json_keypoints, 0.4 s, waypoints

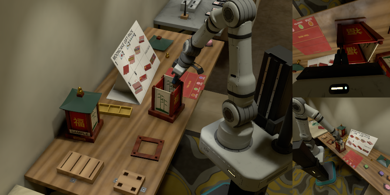R 69 -411 168, 15 -30 -94, 90 44 0, 2. Base. Camera 1015 732 1242, -44 -65 -62, -83 56 1
{"arm": {"points": [51.9, -375.8, 281.5, 59.4, -416.2, 168.2, 79.2, -406.4, 168.2]}, "base": [0.0, 0.0, 0.000]}

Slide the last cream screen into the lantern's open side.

{"arm": {"points": [51.8, -375.4, 266.1, 61.0, -415.0, 152.7, 79.0, -406.0, 152.8]}, "base": [-0.1, 0.0, 0.000]}
